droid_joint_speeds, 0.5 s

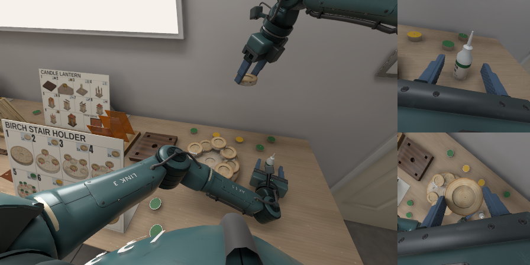R joints 118 15 -108 62 -60 73 -6, 598 -38 359, 23 27 -93, 76 -65 0, 69. L joints 62 -15 -117 67 -13 -74 -66, 506 -187 49, 94 -25 -23, -25 -97 0, 70. Torso joints 428. Base. Head 12 42. Camera 111 17 542, 72 15 -67, 20 -98 0

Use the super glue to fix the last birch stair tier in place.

[0.00, 0.00, 0.00, 0.00, 0.00, 0.00, 0.00, 0.50, -0.02, -0.05, 0.01, -0.20, 0.00, 0.15, 0.02, 0.37, 0.000, 0.000, 0.000, 0.000, 0.00, 0.00]
